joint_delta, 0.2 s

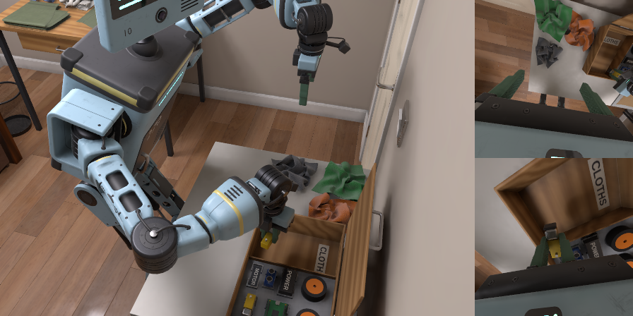R joints 97 44 -79 101 79 -92 -21, 504 -222 123, 0 0 -100, 97 -23 0, 21. L joints 146 21 -105 80 -60 93 -125, 522 110 385, 0 0 -100, 0 -100 0, 110. Torso joints 437. Base. Camera 643 -932 1096, -22 69 -69, 96 29 -2

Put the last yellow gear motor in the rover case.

R492563507518506509389479
